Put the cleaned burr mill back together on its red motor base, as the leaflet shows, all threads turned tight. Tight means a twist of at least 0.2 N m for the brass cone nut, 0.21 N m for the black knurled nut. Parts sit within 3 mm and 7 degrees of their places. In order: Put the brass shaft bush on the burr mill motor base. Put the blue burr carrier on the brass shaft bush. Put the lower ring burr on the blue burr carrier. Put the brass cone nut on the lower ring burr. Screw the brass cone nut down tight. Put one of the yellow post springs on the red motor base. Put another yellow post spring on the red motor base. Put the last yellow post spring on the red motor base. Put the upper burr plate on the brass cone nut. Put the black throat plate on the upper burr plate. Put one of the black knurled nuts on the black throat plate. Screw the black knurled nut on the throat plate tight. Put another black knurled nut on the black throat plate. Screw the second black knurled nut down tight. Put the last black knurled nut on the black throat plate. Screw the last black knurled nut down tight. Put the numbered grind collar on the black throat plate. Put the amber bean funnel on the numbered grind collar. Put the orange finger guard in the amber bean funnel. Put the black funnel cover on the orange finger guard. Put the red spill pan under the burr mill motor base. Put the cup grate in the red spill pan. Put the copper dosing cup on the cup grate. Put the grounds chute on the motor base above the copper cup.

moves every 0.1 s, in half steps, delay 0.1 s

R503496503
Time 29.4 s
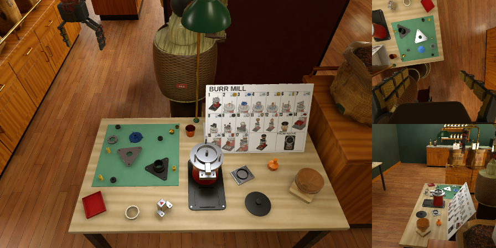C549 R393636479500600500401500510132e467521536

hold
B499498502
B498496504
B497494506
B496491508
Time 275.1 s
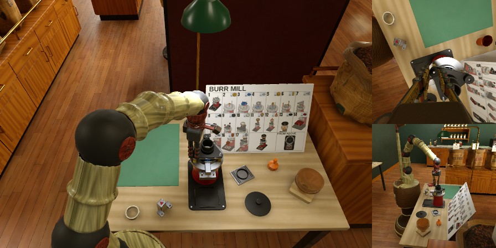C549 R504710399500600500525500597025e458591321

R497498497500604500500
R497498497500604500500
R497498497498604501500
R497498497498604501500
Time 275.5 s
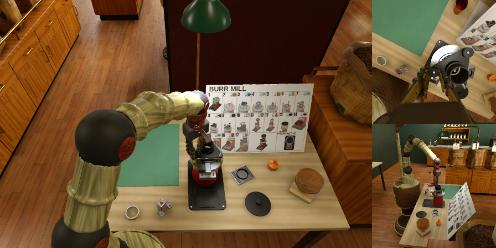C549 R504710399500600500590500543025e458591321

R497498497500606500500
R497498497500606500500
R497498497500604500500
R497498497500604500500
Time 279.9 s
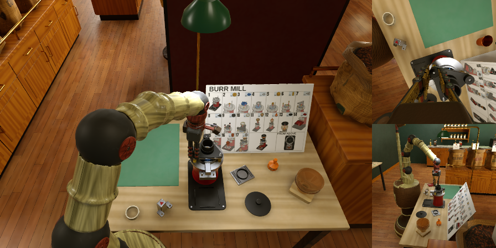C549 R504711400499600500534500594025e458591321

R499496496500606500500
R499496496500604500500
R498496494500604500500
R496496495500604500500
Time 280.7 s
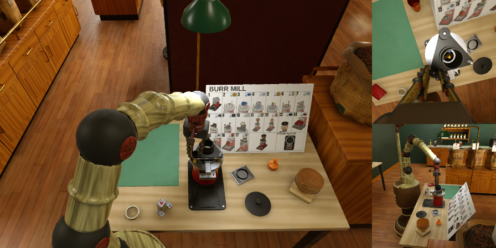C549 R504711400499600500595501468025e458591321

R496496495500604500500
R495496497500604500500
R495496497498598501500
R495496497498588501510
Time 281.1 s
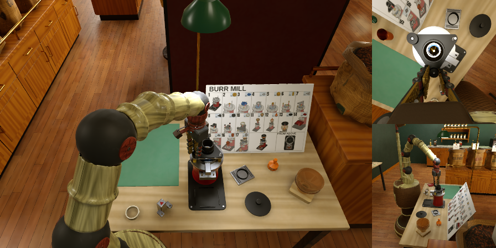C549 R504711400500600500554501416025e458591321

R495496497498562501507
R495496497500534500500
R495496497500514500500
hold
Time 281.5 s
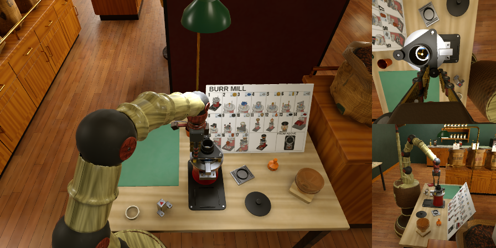C549 R504711399500600500501500400026e458591321

R499498498500500503500
hold
hold
R500496497
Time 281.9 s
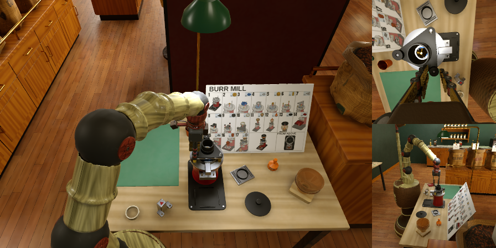C549 R504711400499600500499500400032e458591321

hold
hold
hold
R500496497500492500500
R499496496500478500500
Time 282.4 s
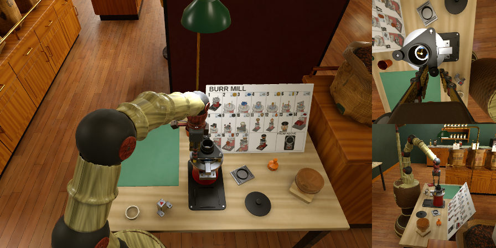C549 R504711399499600500499500400032e458591321

R499496496502452499500
R497498497502426499500
R499498498500408500500
R499498498500398500500
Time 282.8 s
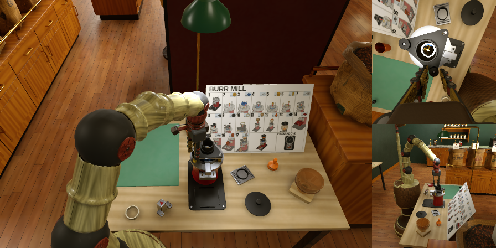C549 R504711399499600500540500408032e458591321

R500496497501396502500
R500496497501396502500
R500496497500396500500
R499496498500394500500
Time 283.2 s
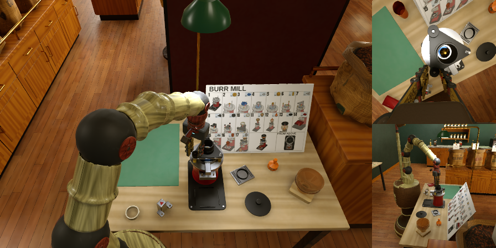C549 R504711399499600500588501453032e458591321

R497496497500394500500
R499496496501396502500
R499498496501396502500
R500496497503396500500
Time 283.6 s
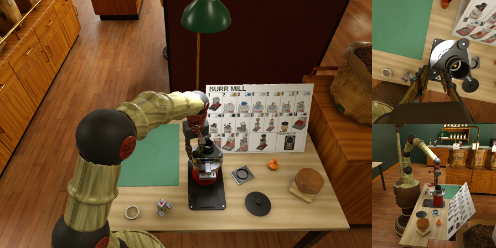C549 R504711399499600499593501537032e458591321

R499496498502396499500
R499496498500396500500
R499498498500396500500
R500498497501396502500
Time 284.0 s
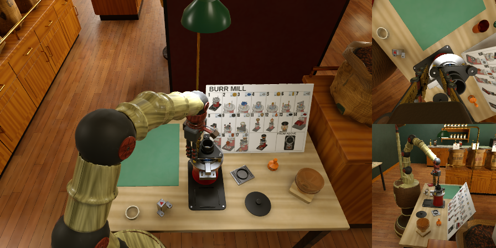C549 R504711399500600499541501591032e458591321

R499496496501394502500
R499496496501396502500
R499496498502402499500
R499496498502412499479
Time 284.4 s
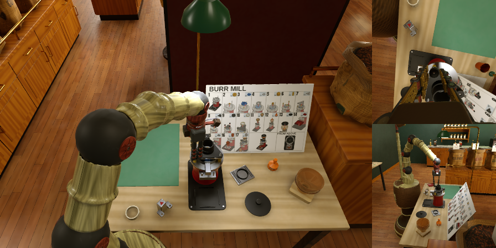C549 R504711399499600500467500594032e458591321

R500496497500438500500
R500496497501468502500
R500498497501494502500
R499498496500516500500
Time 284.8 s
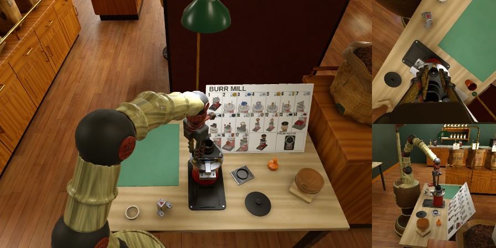C549 R504711399499600500434500575027e458591321

R497498497499548498500
R497498497499576498500
R497498497500594500500
R497498497500602500500
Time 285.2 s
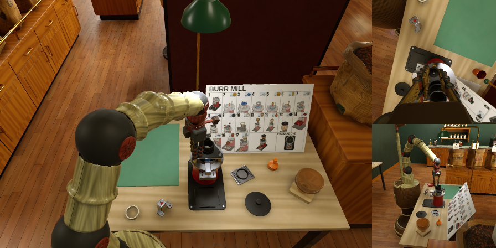C549 R504711399500600500469500595025e458591321

R497498497500604500500
R497498497500604500500
R497498497500606500500
R497498497500606500500
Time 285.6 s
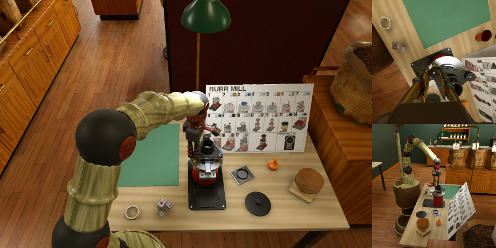C549 R504711400500600500543500590025e458591321

R496498495498606501500
R496498495498604501500
R496498495498604501500
R496498495498606501500
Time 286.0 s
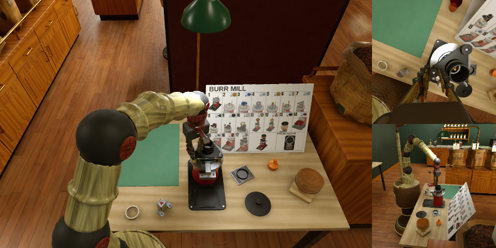C549 R504711400500600500594500535025e458591321

R496498495498606501500
R496498495498606501500
R495498497498604501500
R495498497500604500500
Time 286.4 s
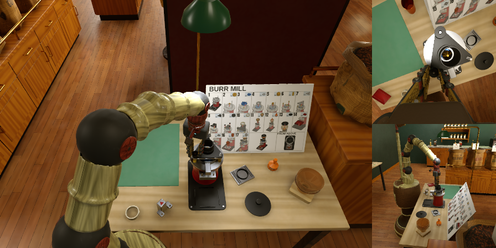C549 R504711400499600500595501468025e458591321

R495498497500606500500
R495498497498604501500
R495498497498598501500
R496498498498588501510
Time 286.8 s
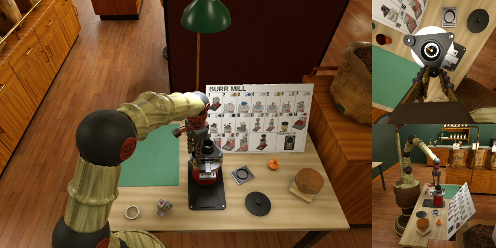C549 R504711399499600500538501408025e458591321

R496498498498562501507
R496498498498534501500
R496498498500506500500
R496498498500484500500
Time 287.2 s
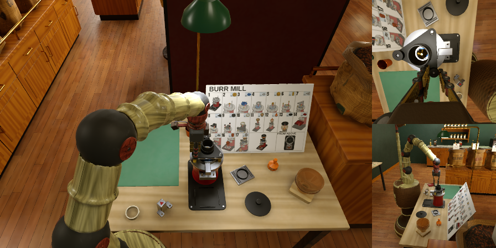C549 R504711399499600500501500400026e458591321

R497496497500452500500
R500496497498424501500
R500496497501404502500
R500496497501396502500
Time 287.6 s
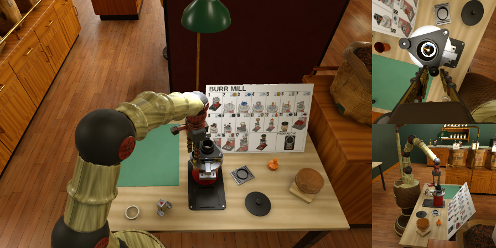C549 R503711399499600500532500405032e458591321

R500496497500394500500
R499496498500394500500
R499498498500394500500
R500496497501394502500
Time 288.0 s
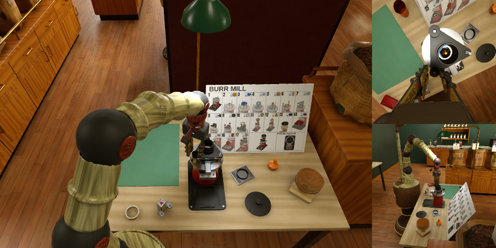C549 R504711399499600500589501455032e458591321

R499496496501394502500
R499496496501394502500
R497498497502394499500
R499498498502394499500
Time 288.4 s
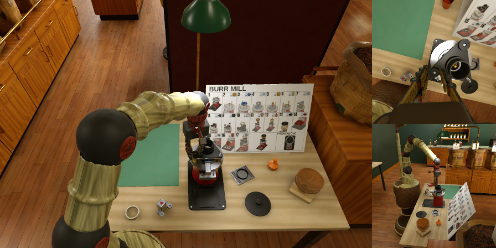C549 R504711399499600500595501531032e458591321

R499496498500394500500
R500496497501394502500
R500496497501394502500
R499496496500394500500
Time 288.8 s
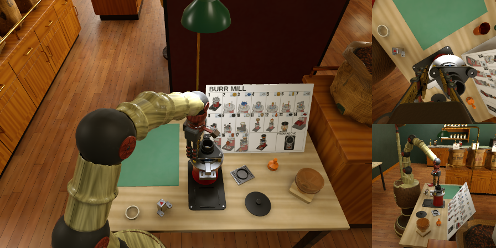C549 R504711399499600500537501593032e458591321

R499496498502394499500
R499498498503394500500
R500498497501400502500
R500496497500410500479
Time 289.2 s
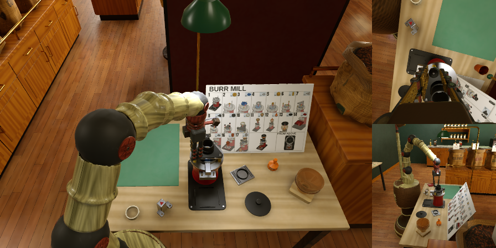C549 R504711399500600500461500592032e458591321

R500496497500438500500
R497496497500466500500
R499496496500486500500
hold
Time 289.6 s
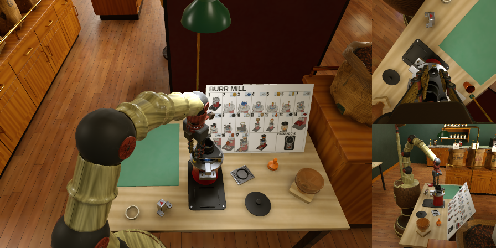C549 R504711399500600500430500571030e458591321

R499496498
hold
hold
hold
R499496498500508500500
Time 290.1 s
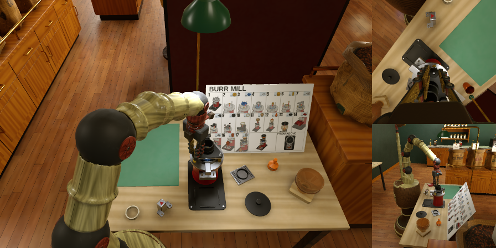C549 R504711399500600500428500570025e458591321

R499496498500522500500
R499496498500550500500
R499496498500576500500
R499496498500594500500
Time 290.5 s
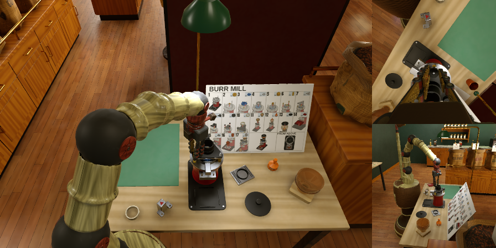C549 R504711399500600500442500582025e458591321

R500496497500602500500
R499496496499606498500
R499496496499606498500
R499496496499606498500
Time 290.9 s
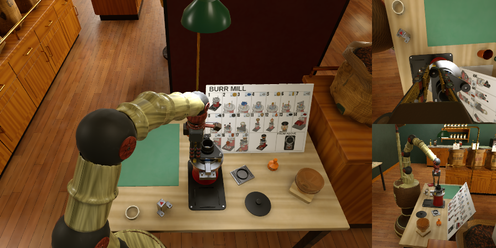C549 R504711400499600500511500599025e458591321

R499496496500606500500
R499496496500606500500
R498496494498608501500
R496496495498608501500
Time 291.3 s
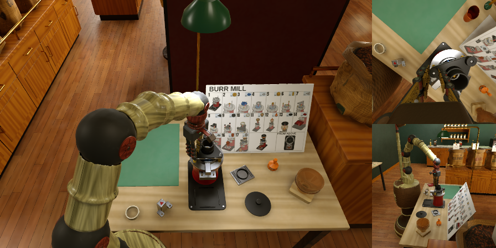C549 R504711400500600500578500563025e458591321

R496496495497606500500
R496496495497606500500
R496496495500602500500
R499496498500486500500
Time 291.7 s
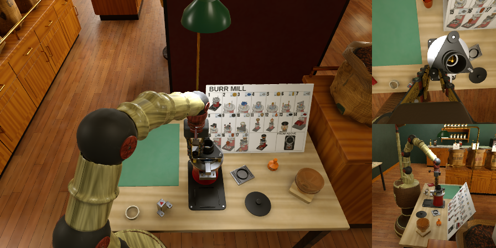C549 R504711400500600500600500500026e458591321

hold
hold
hold
hold
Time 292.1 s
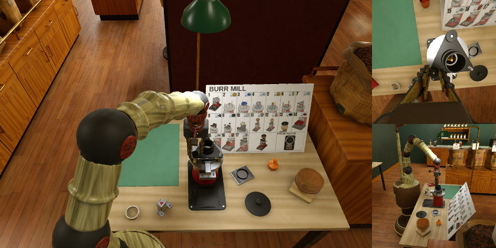C549 R504711400500600499600500495025e458591322

R497498497501498502510
R497498497501498502508
hold
R497496497500500500500
R500496497
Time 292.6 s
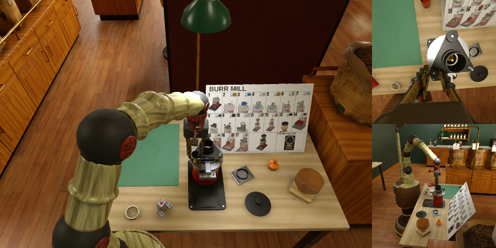C549 R504711400500600500600500496032e458591322

hold
hold
hold
hold
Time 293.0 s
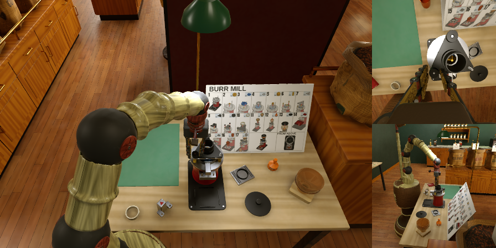C549 R504711400500600499600500496033e458591322

hold
R497480497
R494464499
R482456507
R465464513500500500514
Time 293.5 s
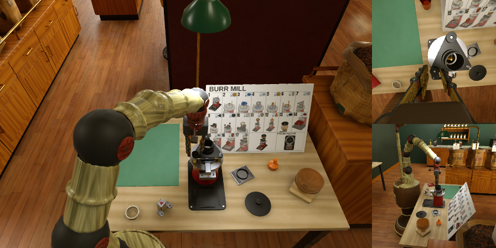C549 R503707400500600500600500496033e457590320

R440480528
R419498540
R407516547
R406526549
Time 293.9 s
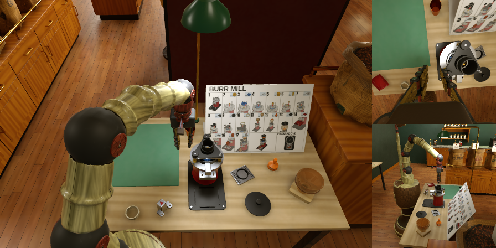C549 R490704407500600499600500496033e454589321

R407534547
R408538549
R410540551
R412540554
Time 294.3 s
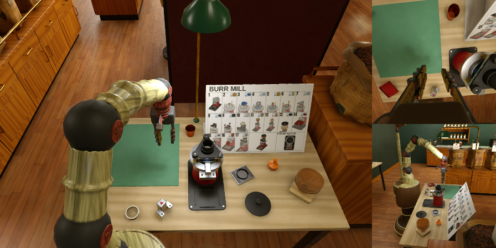C549 R470712418500600499600500496046e450592329

R413540555503500500500
R412542556
R413540558
R416540561
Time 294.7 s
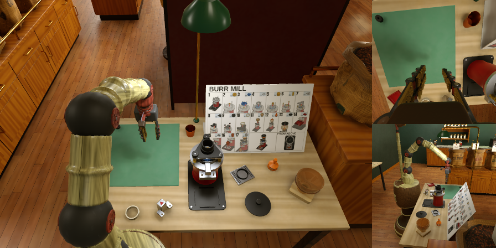C549 R451722431501600499600499496047e445597341

R417540563
R418542564
R419540566
R421540565
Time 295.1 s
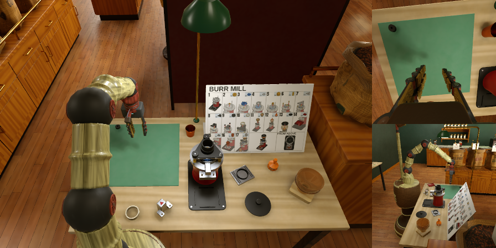C549 R436730443501600499600499496047e439605354

R422540566
R423540570504500502500
R425540572
R426540571
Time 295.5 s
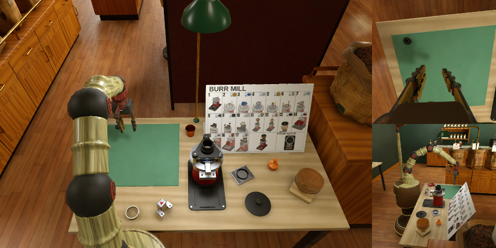C549 R417740460501600499600499496047e431617368

R429538571
R433536570
R444532561
R456526551
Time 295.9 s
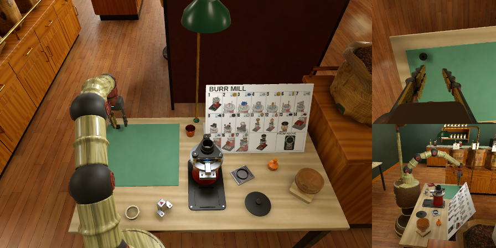C549 R402748475501600499600499496047e423632381

R468516537
R478510523
R487504513
R494500508
